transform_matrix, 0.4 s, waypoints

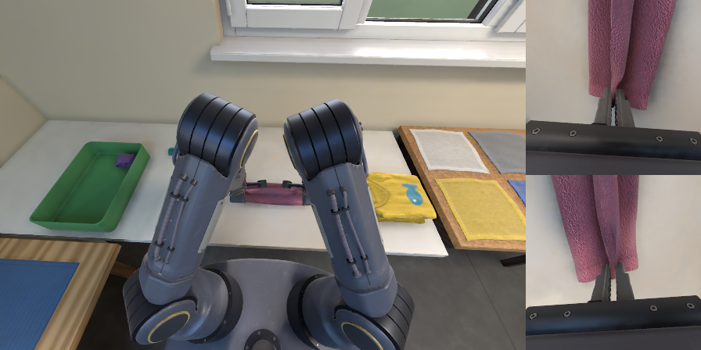R 451 -143 34, 40 0 -92, 92 1 40, 7. L 450 109 33, 41 0 -91, -91 -1 -41, 4. Base. Head 3 55. Camera 45 4 728, 57 3 -82, 5 -100 0
right matrix: -0.012 0.918 0.396 0.451 1.000 0.014 -0.004 -0.143 -0.009 0.396 -0.918 0.034; gripper: 0.007
left matrix: 0.008 -0.914 0.405 0.450 -1.000 -0.009 0.001 0.109 0.002 -0.405 -0.914 0.033; gripper: 0.004
base: 0.000 0.000 0.000
head: 0.051 0.960

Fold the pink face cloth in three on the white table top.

right matrix: -0.011 0.917 0.399 0.458 1.000 0.014 -0.003 -0.143 -0.008 0.399 -0.917 0.037; gripper: 0.030
left matrix: 0.008 -0.914 0.406 0.458 -1.000 -0.008 0.002 0.109 0.002 -0.406 -0.914 0.037; gripper: 0.030
